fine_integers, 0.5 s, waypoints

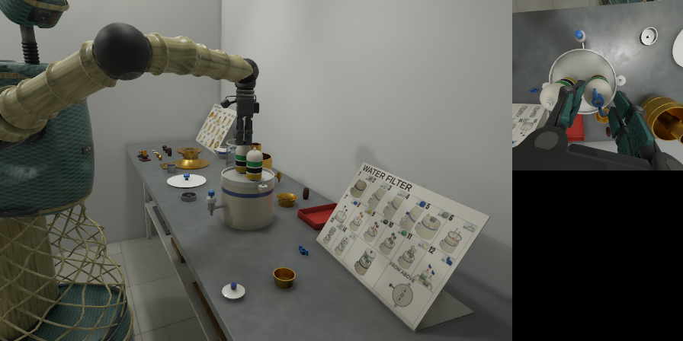R 758 32 299, 0 0 -100, -15 99 0, 50. Base. Camera 831 -1134 557, -2 95 -31, 100 3 4
75761,3186,29902,-2308,31313,-5,4965,0,0,0

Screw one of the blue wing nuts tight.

75755,3225,29936,-2202,31326,16,42,-1,1,0
